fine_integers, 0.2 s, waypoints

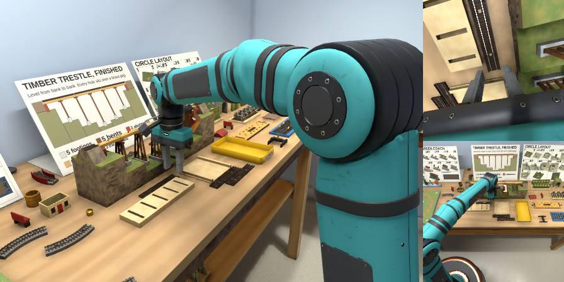R 677 295 37, 0 1 -100, 59 81 0, 35. Base. Camera -134 241 445, 92 -6 -38, -7 -100 -1
67669,29489,3702,-9793,-29812,-77,3454,0,0,0

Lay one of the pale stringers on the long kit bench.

67326,30600,9665,-9790,-29817,-80,3454,14,-12,1
